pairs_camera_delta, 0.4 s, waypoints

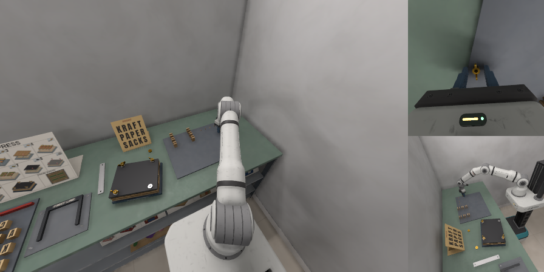R 134 -49 1111, 0 70 71, -71 50 -50, 37. Base. Camera 1644, 0 -70 -71

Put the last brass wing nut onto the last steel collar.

position x=+0 y=+1 z=+1 rotation rx=+0.1 ry=+0.0 rz=+0.0 grip=-28 | base forward=+0 left=+0 turn_left=+0.0
